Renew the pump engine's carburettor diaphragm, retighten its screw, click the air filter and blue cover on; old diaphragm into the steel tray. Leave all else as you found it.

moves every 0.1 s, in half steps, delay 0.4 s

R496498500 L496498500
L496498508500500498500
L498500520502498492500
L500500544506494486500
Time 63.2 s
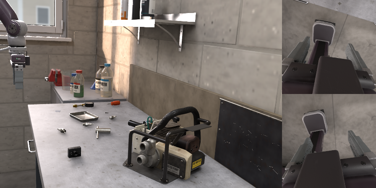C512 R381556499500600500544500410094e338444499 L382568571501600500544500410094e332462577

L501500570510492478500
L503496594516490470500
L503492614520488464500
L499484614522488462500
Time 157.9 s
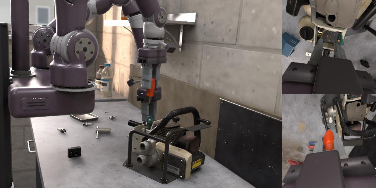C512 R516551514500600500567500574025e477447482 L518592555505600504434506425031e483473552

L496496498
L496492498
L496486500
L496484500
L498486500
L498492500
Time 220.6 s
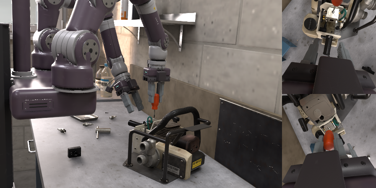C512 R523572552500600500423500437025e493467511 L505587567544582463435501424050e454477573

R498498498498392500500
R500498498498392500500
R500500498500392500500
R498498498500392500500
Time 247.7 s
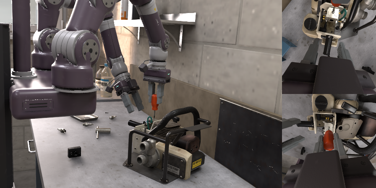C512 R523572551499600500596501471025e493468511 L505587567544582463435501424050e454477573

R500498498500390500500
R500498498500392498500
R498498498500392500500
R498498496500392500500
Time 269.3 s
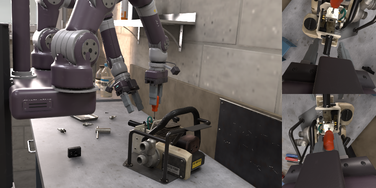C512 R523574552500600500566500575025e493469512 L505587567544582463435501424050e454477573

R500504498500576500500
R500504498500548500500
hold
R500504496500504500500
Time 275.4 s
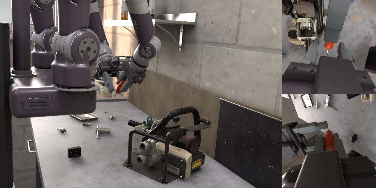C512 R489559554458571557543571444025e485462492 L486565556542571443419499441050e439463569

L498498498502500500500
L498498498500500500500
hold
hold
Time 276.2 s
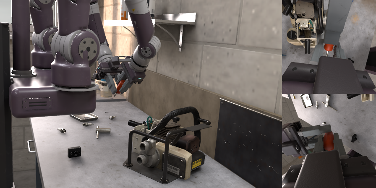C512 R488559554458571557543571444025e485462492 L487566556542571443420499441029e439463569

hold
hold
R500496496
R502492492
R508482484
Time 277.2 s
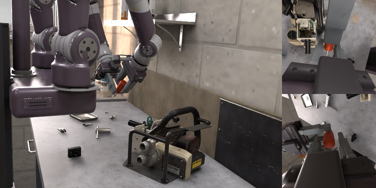C512 R490556552458571557543571444046e485460489 L487566556542570443420499440029e439463569

R541498426470494476500 L516542564518470544500
R543504422464494472500 L519546580524462550500
R545506418462494470500 L525544592530454550500
R547506416460494468500 L529536598536450546500
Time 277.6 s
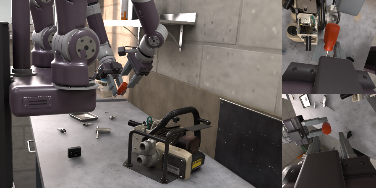C512 R496550542462577551547564439050e482454484 L488569560537577448425493435029e443463571

R545504418462494468500 L529526590538452540500
R543502422464494470500 L527518578536458530500
R535500434468496474500 L522510560530468520500
R522498454478498482500 L514504540520478512500
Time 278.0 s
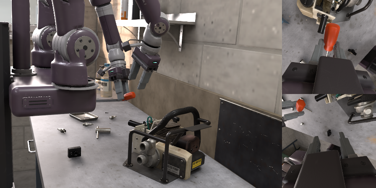C512 R506551525478593528560536428050e478449479 L493579578518594472453483414029e457464577

R512498474488498488500 L508502522512488506500
L500500508
L498498502502498500500
R498500498498500500500
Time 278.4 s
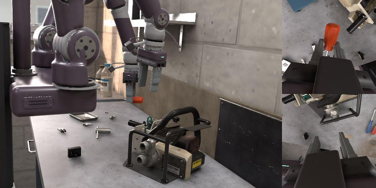C512 R514552510497600504566505425050e475447477 L499583594502600496481497402029e466466578

hold
hold
hold
hold
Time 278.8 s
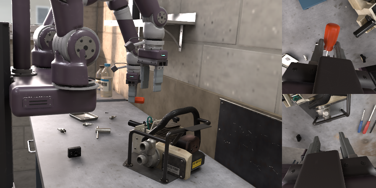C512 R515552508500600501567500425050e475447478 L499583596500600500485500401029e467467578

hold
R498498500
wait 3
B500502500
B501508500
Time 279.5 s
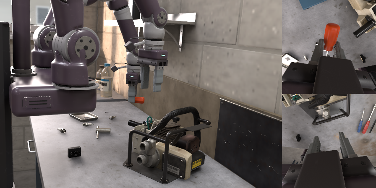C512 R515552508500600500567500425050e475447478 L499583596500600500485500401029e467467578

L498498500 B502516500
B503524500
B504533500
L496500506500500500500 B504541500
B505547501
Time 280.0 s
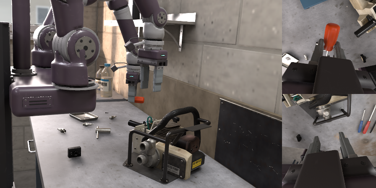C512 R515552510500600501567501425050e474447481 L499583598500600500485500401029e466467581

B506553501
B506558500
B506563500
B507566501
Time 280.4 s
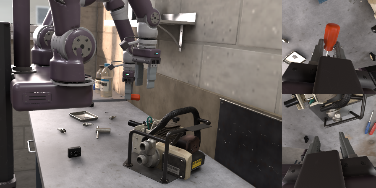C512 R508552527500600500567500425050e468447497 L492583615500600500485500401029e460467597

B508567501
B507568501
B507568500
B507566500
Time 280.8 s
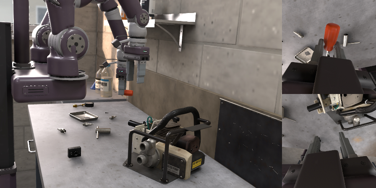C512 R499552553500600500567500426050e459447523 L483583641500600500485500401029e450467623

B507564501
B507560501
B506555500
B505550500
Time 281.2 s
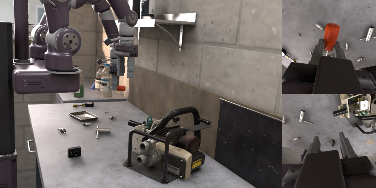C512 R488552581500600500567500426050e448447551 L472583669500600500486500401029e439467651

B505545500
B504537500
B503529501
B502521501
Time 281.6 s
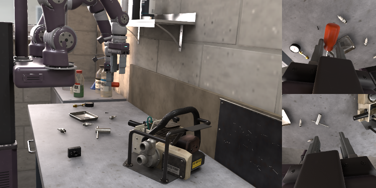C512 R479552605500600500567500426050e439447574 L463584693500600500486500401029e431467674

B502512500
hold
hold
hold
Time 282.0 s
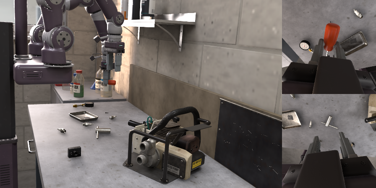C512 R474552618500600500567500426050e435447587 L458584706500600500486500401029e426467687

hold
hold
hold
hold
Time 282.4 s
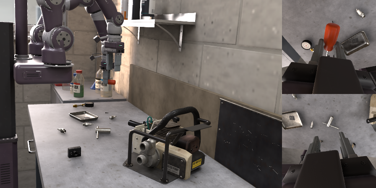C512 R475552618500600500567500426050e434447588 L458583706500600500486500401029e426467688

hold
hold
L500510502500498500500
L500528508500494500500
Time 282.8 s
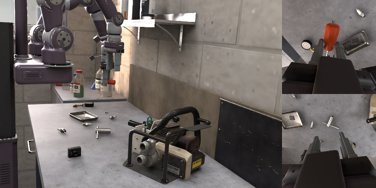C512 R474552619500600500567500426050e434447588 L458583706500600500486500401029e426467688

L502552518500488500500
L506572530500482498500
L508586544502474498500
L508590556502464498500
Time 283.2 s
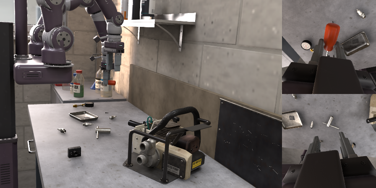C512 R475552618500600500567500426050e434447588 L458586707500600500488500401029e427469689

L509576572502456498500
L509556588502452498500
L511532600502450498500
L513512606502448500500
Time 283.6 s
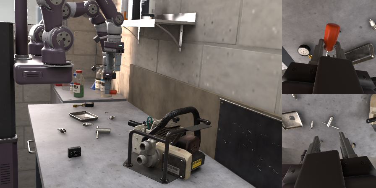C512 R475552618500600500567500426050e434447588 L460605716499600499507499400029e433485698

L511504600502452500500
L509504586504460500500
L508504560504474498500
L504504536502484498500
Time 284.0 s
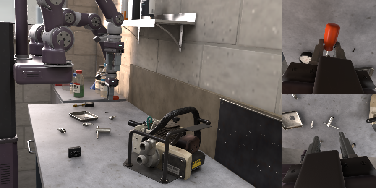C512 R475552618500600500567500426050e434447588 L463613737499600499543499410029e433499710

L502502518
hold
hold
hold
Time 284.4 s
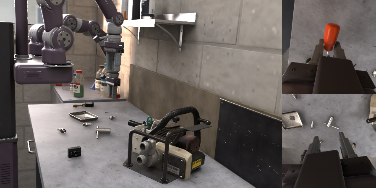C512 R475552619500600500567500426050e434447588 L465615751500600500562500421029e431508716

hold
L498504498
L498514498
L500528498
L500536498
L498534498
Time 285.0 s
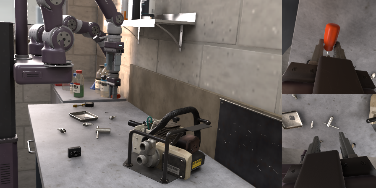C512 R475552618500600500567500426050e434447588 L465615752500600500562500422029e431509717

L498526498
L498520498
L500514498
L500508498
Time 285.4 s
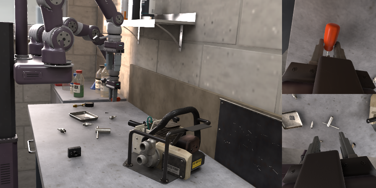C512 R475552618500600500567500426050e434447588 L465622752500600500562500422029e431516717

L498504498500498500500
L498506498
hold
hold
